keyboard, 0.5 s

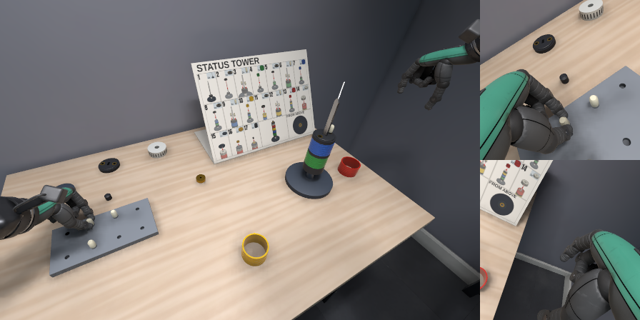R 462 243 540, 1 100 0, -28 0 96, 49, tips 15 3 124, 15 90 125, 6 43 74, -10 40 66, -22 39 60. L -323 463 288, 27 96 9, 30 0 -95, 0, tips 15 -36 124, 17 -58 126, 6 -44 69, -10 -40 61, -21 -40 55. Base. Head -16 32. Camera 1255, 3 67 74, 100 -5 0

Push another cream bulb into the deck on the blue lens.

R> x1 L> d11 r49 w10 q3 x1 middle 0 0 -3 ring 0 -1 -1 little 0 -1 -2
